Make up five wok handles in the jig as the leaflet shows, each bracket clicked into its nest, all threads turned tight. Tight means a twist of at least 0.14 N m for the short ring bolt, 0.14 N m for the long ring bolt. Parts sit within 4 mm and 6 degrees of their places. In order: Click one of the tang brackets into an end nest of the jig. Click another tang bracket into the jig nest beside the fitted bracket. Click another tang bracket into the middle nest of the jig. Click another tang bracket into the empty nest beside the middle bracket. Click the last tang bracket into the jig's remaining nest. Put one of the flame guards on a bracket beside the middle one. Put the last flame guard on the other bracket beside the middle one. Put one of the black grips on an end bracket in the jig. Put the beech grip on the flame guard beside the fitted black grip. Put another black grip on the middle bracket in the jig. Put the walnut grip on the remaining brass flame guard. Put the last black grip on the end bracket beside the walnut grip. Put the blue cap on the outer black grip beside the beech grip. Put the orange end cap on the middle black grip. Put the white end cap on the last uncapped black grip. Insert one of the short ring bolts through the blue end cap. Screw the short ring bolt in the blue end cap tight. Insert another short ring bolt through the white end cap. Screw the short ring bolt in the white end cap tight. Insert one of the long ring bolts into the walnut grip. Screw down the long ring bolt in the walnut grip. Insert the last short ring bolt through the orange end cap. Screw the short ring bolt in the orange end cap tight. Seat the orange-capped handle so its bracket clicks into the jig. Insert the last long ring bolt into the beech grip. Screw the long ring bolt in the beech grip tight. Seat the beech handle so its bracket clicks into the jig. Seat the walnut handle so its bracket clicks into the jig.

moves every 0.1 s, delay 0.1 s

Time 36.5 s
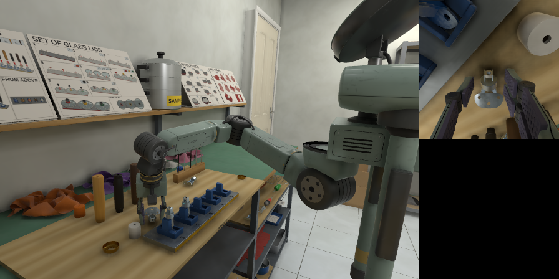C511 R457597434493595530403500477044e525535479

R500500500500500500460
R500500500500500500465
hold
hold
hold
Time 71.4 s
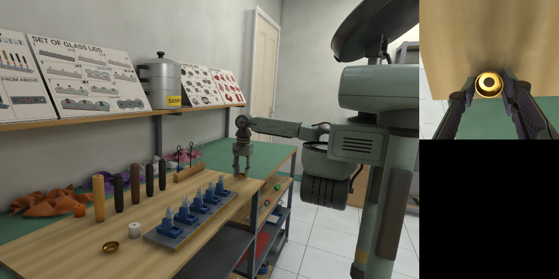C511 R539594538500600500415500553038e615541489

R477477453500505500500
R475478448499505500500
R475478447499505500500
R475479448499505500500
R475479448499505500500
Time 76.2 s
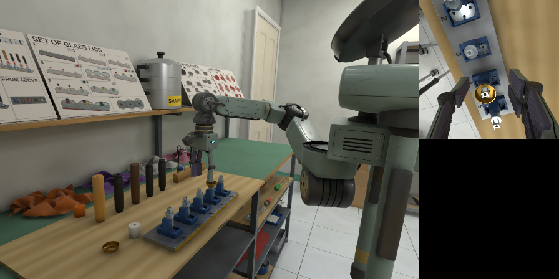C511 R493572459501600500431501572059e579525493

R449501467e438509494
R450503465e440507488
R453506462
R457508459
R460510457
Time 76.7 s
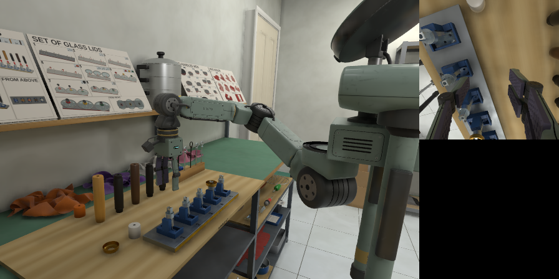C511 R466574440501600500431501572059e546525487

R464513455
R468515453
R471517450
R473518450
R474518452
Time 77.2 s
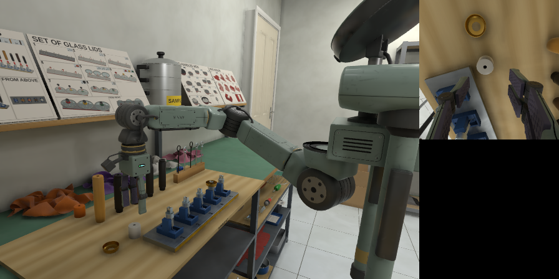C511 R448581415501600500431501572059e521527472

R478515460
R484511471
R491507484
R496504491
R498502496
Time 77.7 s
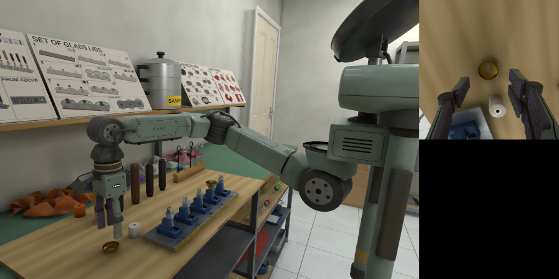C511 R439587399501600500431500572060e507530458

R499501498
R499500499
hold
hold
hold
R500512500
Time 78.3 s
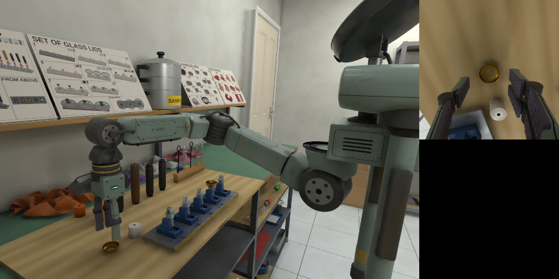C511 R438588398500600500431500572059e506531457

R500524500
R499528500
R500523500
R500512500
hold
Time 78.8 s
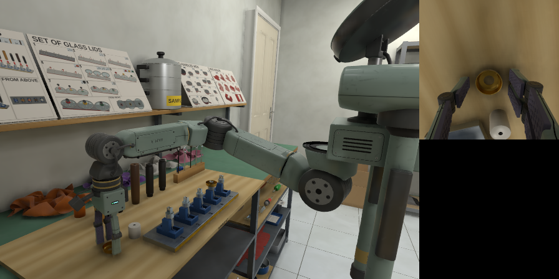C511 R438598398501600500431500572060e505535458

R500500500
hold
R500500500500500500460
R500500500500500500460
R500500500500500500460
R500500500500500500460
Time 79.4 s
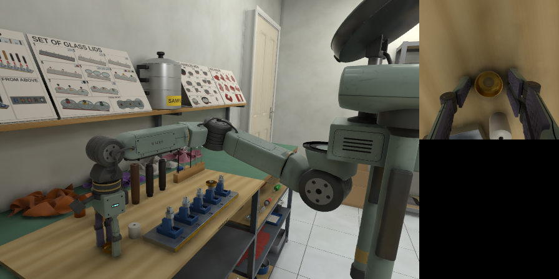C511 R438599398500600500431500572052e505536459

R500500500500500500460
R500500500500500500490
R500500500500500500490
R500500500500500500490
R501498500
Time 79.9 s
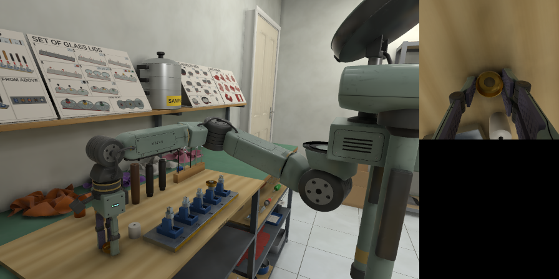C511 R438599398500600500431500572038e505536459

R502486501
R505473503
R515465511
R525461519
R531462524
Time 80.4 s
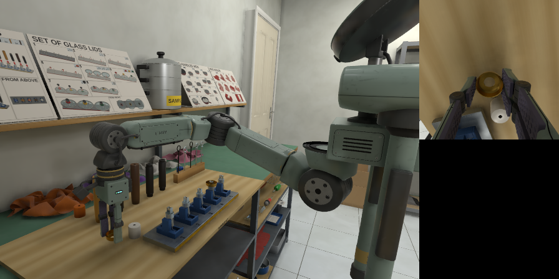C511 R441589400500600500431500572038e509530461

R534465525e528491526
R537468527e528501529
R538474529
R541484531
R544492532
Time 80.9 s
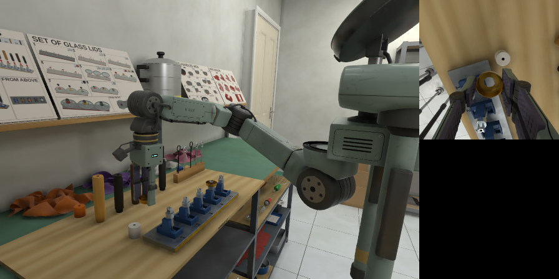C511 R460570414499600500431499572038e526525475

R542501531
R539506529
R529509521
R517510512
R508508506
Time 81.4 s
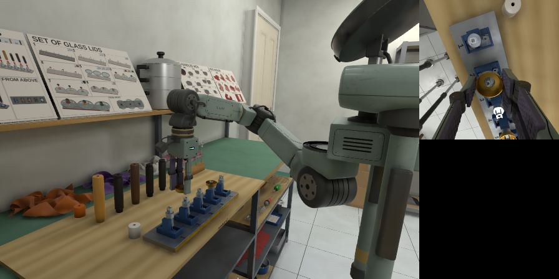C511 R482570429499600500431500572038e548527488

R503505503
R500503501
R499502500
hold
hold
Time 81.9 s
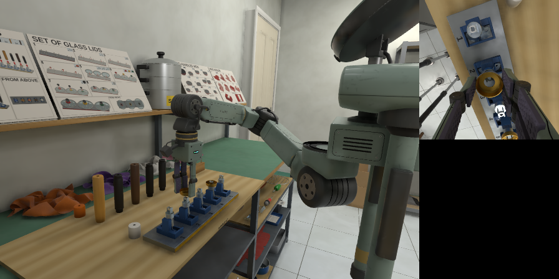C511 R484573431500600500431500572038e550529490

hold
R500503500
R500505499
R500505499
R500504500
R500503500
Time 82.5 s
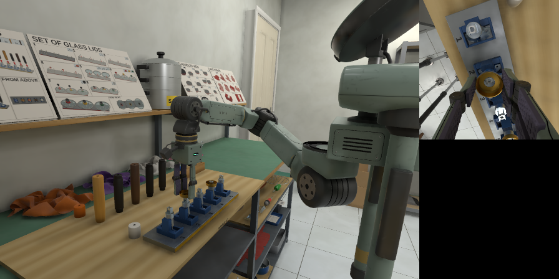C511 R483575430500600500431500572038e549529490

R501503500
hold
R500501500
hold
hold
R500504500
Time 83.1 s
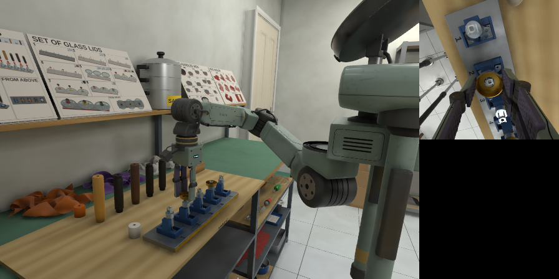C511 R484576430500600500431500572038e549530490

R500508500
R500508500
R500506500
hold
hold
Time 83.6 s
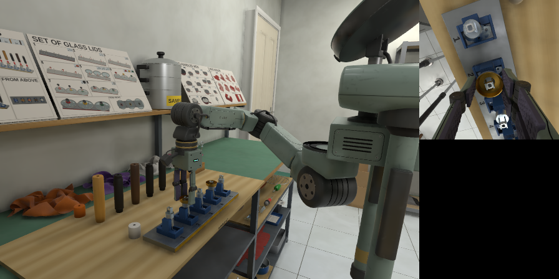C511 R484579430500600500431500572038e549531491

R500501500500500500518
hold
hold
hold
hold
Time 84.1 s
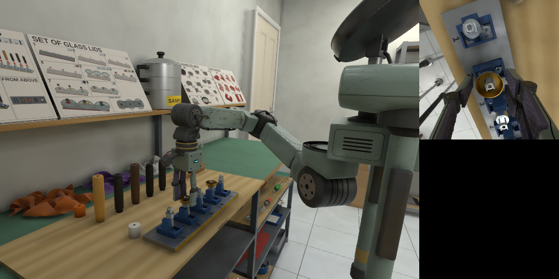C511 R484580430500600500431500572053e549532491

hold
R500497500
R499486501
R495475502
R479475507
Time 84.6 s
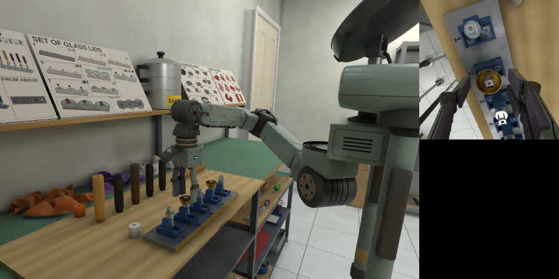C511 R483576431500600500431500572056e549530490

R462480512
R453483515
R451485515
R451487515
R450488516
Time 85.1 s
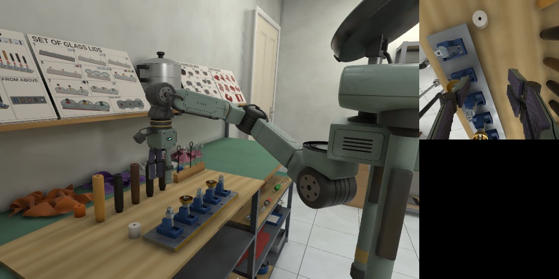C511 R461565438501600500431501572056e538526484

R450491516
R450495516
R452500515
R456504514
R467507511
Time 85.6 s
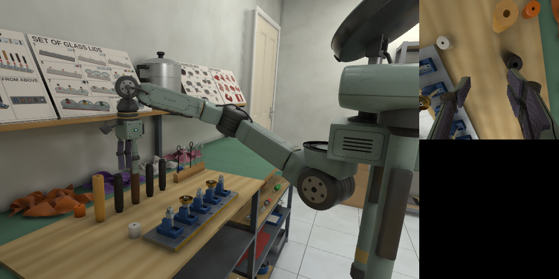C511 R435562446501600499431502572056e519526471

R478507508
R488504505
R493502502
R496502500
hold
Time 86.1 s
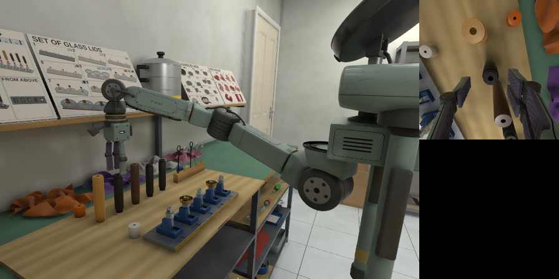C511 R426564449501600500431501572056e511528463

hold
R500500501
hold
hold
R500512500
R499524500
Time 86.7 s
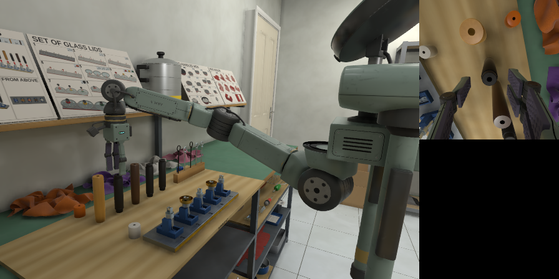C511 R426565450500600500431500572056e511529463

R499527500
R500522500
R500512500
R500504500
hold
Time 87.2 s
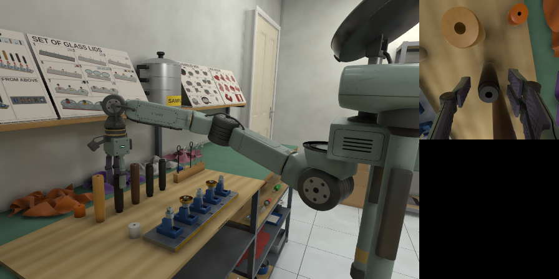C511 R426575450500600500431500572056e512534467

R500500500
R500500500500500500460
R500500500500500500460
R500500500500500500460
R500500500500500500460
R500500500500500500460
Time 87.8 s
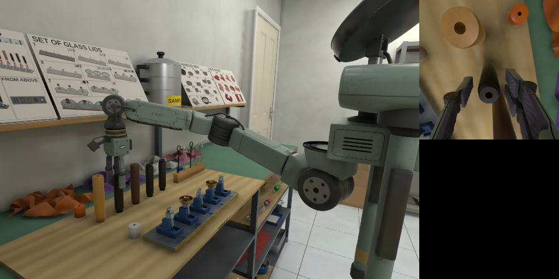C511 R426576450500600500431500572045e512534467

R500500500500500500463
hold
hold
hold
hold
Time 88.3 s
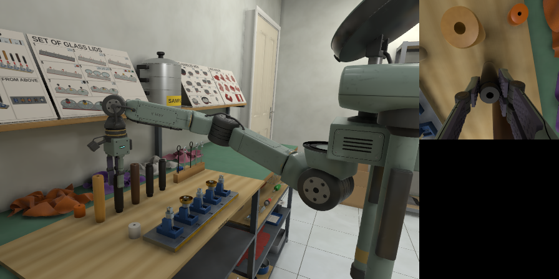C511 R426576450500600500431500572027e512534467

R500497500
R500485500
R503472497
R516469488
R529473479
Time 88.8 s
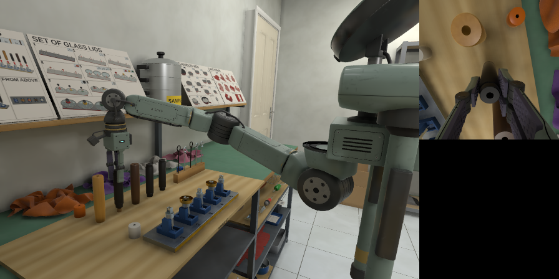C511 R427568448500600500431500572027e513529466

R539477472
R543481469
R544484468
R543485468
R544484467
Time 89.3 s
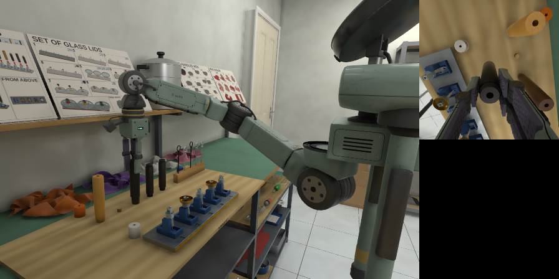C511 R446557434499600501431499572027e524523472

R544484467e515491506
R542485469
R537487472
R530492478
R519498486
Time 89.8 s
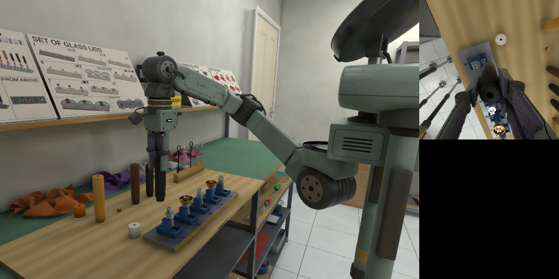C511 R470549416499600501431499572027e533516475

R509503493
R503504497
R501503499
hold
hold
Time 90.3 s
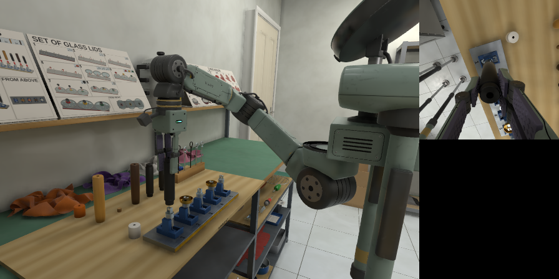C511 R474550413500600500431500572027e533516475

hold
R500503500
R500505500
R500505500
R500504500
R500503500
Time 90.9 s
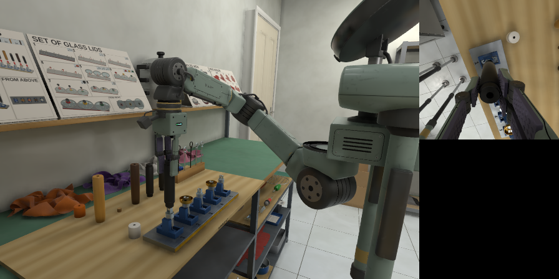C511 R474552413500600500431500572027e533516476

R500503500
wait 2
R500500500
hold
R500501500
R500504500
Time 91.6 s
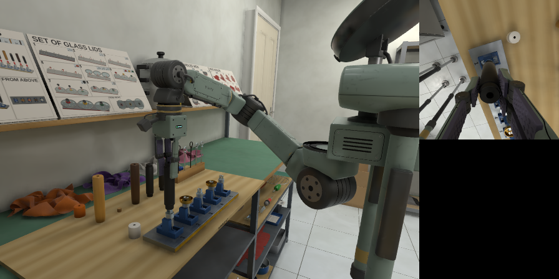C511 R474553413500600500431500572027e533517476

R500508500
R500508500
R500505500
R500502500
hold
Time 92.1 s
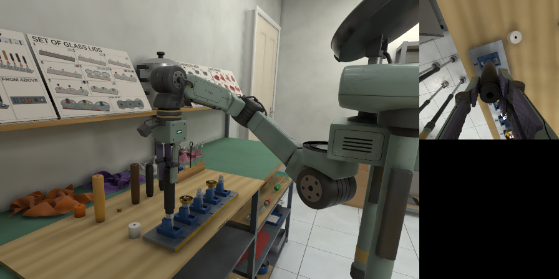C511 R474556413500600500431500572027e533518477

hold
R500501500500500500529
hold
hold
hold
hold
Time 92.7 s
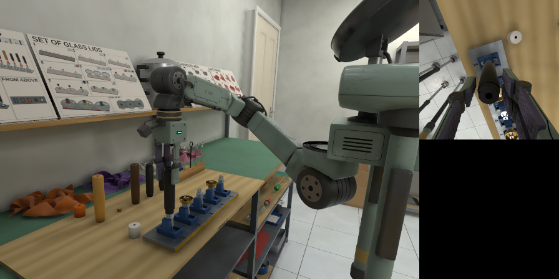C511 R474557413500600500431500572048e533518477

hold
hold
hold
R500492500
R500479500
R493472495498501502500
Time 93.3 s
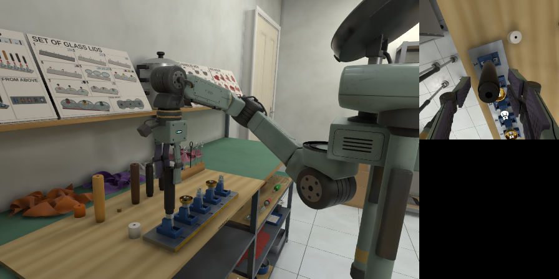C511 R474555413500600500431500572056e533518476

R480473486496503504500
R466480486495504505500
R455489494496502504500
R450496506499499502500
R449499518502497499500
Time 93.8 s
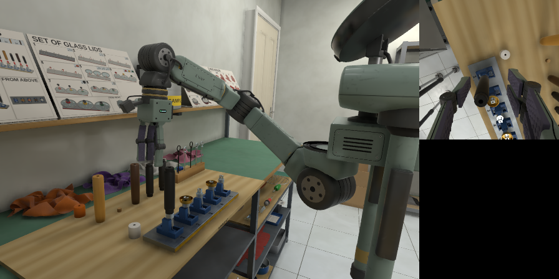C511 R460543409494600494434501575056e527514469

R451501527504495497500
R454504531505494496500
R455509531505495497500
R457515529504497498500
R459522527503499499500
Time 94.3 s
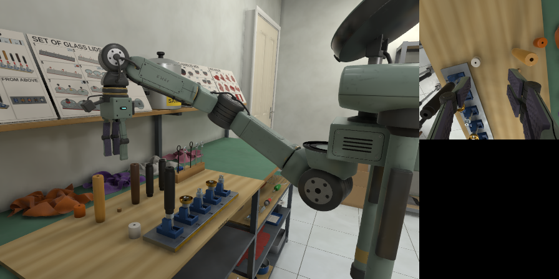C511 R435544422501600499428501569056e511517455

R465529522502502501500
R473529516501503502500
R483523510500503503500
R490516505
R495509503500502502500
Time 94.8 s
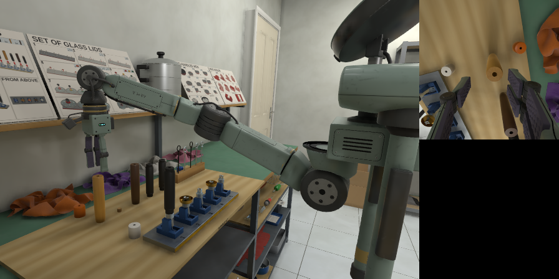C511 R418557432501600500430501571056e502525446

R497505502
hold
R499501500
hold
hold
hold
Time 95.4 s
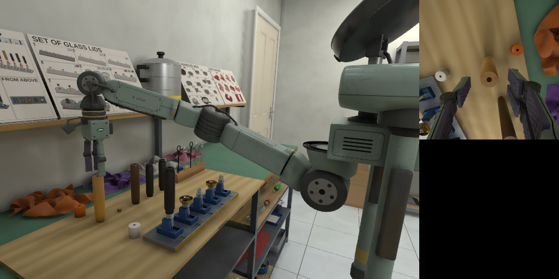C511 R417560433500600500431500573056e502527447

R500512500
R500524500
R500527501
R500523500
R500513500
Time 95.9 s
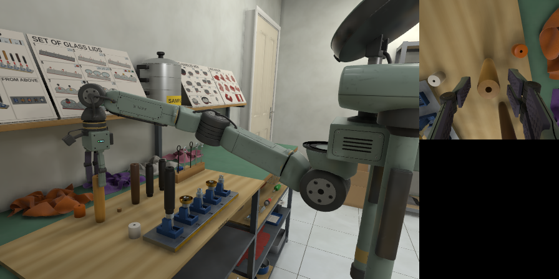C511 R417569433500600500431500573056e502530451

hold
hold
hold
R500500500500500500460
R500500500500500500460
R500500500500500500460
